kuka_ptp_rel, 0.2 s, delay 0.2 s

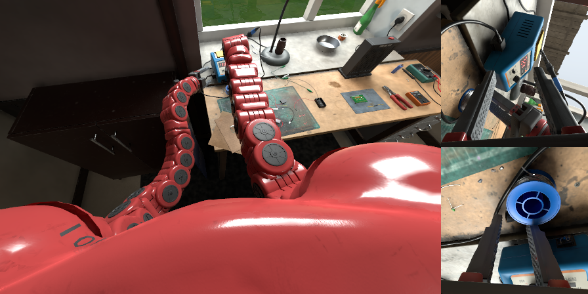R joints -11 30 7 2 -9 -27 18, 804 -213 7, 28 -16 -95, 36 93 -6, 32. L joints 24 13 -30 17 -4 -19 -116, 801 -71 89, 77 -55 -33, 42 4 90, 50. Torso joints 501. Camera 147 -12 586, 44 -8 -89, -18 -98 0

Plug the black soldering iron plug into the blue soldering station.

R: PTP_REL {A1 0.04, A2 0.04, A3 -0.06, A4 -0.07, A5 -0.07, A6 0.03, A7 0.05}
L: PTP_REL {A1 0.04, A2 0.00, A3 0.01, A4 0.00, A5 0.06, A6 0.00, A7 -0.03}
